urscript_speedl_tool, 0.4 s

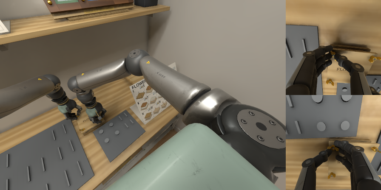R -284 621 340, 0 100 1, -72 0 -69, 16, tips 0 -13 144, 23 11 146, 0 21 149, -23 12 146. L -451 622 362, 0 100 0, 79 0 62, 5, tips 0 12 144, 23 -11 146, 0 -11 146, -23 -10 146. Base. Head -34 49. Camera 693, 0 75 66, 100 0 0

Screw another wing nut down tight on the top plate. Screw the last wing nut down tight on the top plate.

speedl(in_tool([0.001, -0.002, 0.000, -0.01, 0.01, 1.06]), a=5) # right
rq_move(249) # right
set_thumb([0.000, 0.000, 0.000]) # right
set_index([0.000, 0.000, 0.000]) # right
set_middle([0.000, 0.000, 0.000]) # right
set_ring([0.000, 0.000, 0.000]) # right
speedl(in_tool([-0.001, -0.001, 0.000, 0.00, 0.01, 1.07]), a=5) # left
rq_move(244) # left
set_thumb([0.000, 0.000, 0.000]) # left
set_index([0.000, 0.000, 0.000]) # left
set_middle([0.000, -0.006, 0.002]) # left
set_ring([0.000, 0.000, 0.000]) # left
set_base([0.000, 0.000, -0.002])
set_head([0.00, 0.00])
